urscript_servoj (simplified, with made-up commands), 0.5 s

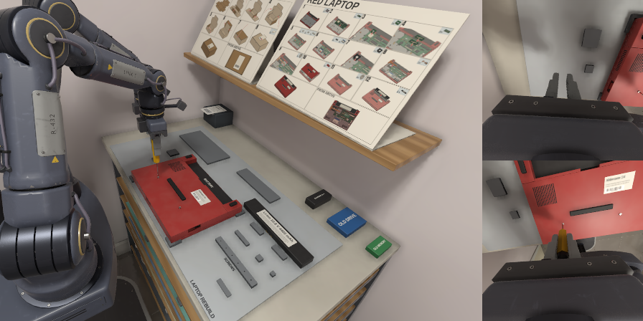R joints -74 46 -42 92 15 65 36, 369 88 154, 0 0 -100, -8 -100 0, 16. L joints -32 27 -57 105 5 52 -22, 420 323 103, 0 0 -100, 0 -100 0, 15. Torso joints 457. Base. Camera 134 -632 620, 53 64 -55, 81 -58 10
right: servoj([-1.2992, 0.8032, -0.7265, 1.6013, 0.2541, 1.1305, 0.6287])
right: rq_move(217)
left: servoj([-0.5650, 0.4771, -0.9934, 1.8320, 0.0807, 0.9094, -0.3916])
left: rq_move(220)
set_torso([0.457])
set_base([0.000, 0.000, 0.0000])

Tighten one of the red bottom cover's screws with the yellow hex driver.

right: servoj([-1.1050, 0.7201, -0.4126, 1.5944, 0.0177, 1.1151, -0.3882])
right: rq_move(255)
set_base([0.000, 0.000, -0.0001])
